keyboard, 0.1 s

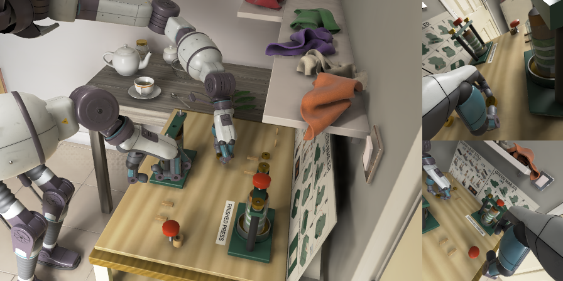R -89 610 673, 2 100 1, 99 -2 13, 29, tips 24 24 134, 25 92 135, 8 54 93. L 81 817 1035, 1 100 -1, -32 1 95, 11, tips 23 -35 133, 26 -78 135, 9 -54 85. Base. Camera 841, 3 58 81, 100 -6 0

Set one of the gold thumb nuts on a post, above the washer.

L> a1 r11 s3 q2 x11 middle 0 0 -1
